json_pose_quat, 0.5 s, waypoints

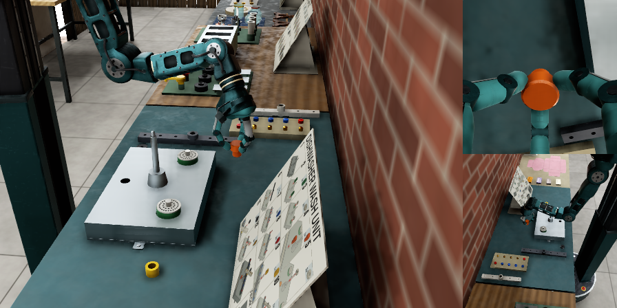R 457 -167 918, 2 3 -100, -50 86 1, 29, tips 0 -22 152, 20 11 152, -21 12 152. Base. Camera 335 -1260 1504, 9 87 -49, 99 -10 0
{"arm": {"position": [0.457, -0.167, 0.918], "rotation": [0.013, -0.260, 0.966, 0.011], "gripper": 0.029, "thumb": [0.000, -0.022, 0.152], "index": [0.020, 0.011, 0.152], "middle": [-0.021, 0.012, 0.152]}, "base": [0.000, 0.000, 0.000]}

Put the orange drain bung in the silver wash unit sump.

{"arm": {"position": [0.335, -0.274, 0.986], "rotation": [-0.007, 0.043, 0.999, 0.021], "gripper": 0.014, "thumb": [0.000, -0.001, 0.142], "index": [-0.007, -0.003, 0.136], "middle": [0.006, -0.004, 0.135]}}
